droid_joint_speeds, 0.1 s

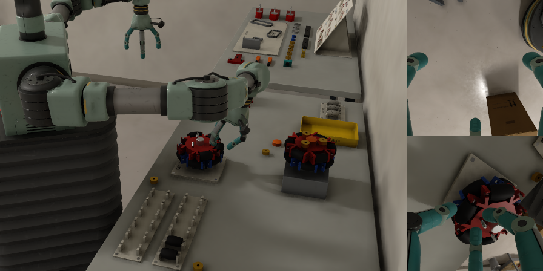R joints 93 21 -101 74 -93 100 46, 515 -71 935, -31 20 -93, -83 42 37, 35, tips 0 -36 147, 16 11 148, -17 11 149. L joints 111 82 -105 82 -128 118 -140, 397 609 999, 0 0 -100, -16 -99 0, 133, tips 0 75 147, 64 -37 147, -65 -37 146. Torso joints 362. Base. Camera 118 -1229 1651, 25 83 -50, 96 -27 2

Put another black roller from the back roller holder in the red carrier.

[0.14, 0.59, -0.06, 0.88, -0.15, -0.15, -0.57, 0.74, 0.000, 0.000, 0.000, 0.000, 0.000, 0.000, 0.000, 0.000, 0.000, 0.00, 0.00, 0.00, 0.00, 0.00, 0.00, 0.00, 0.06, 0.000, 0.000, 0.000, 0.000, 0.000, 0.000, 0.000, 0.000, 0.000, 0.000, 0.000, 0.000, 0.00]
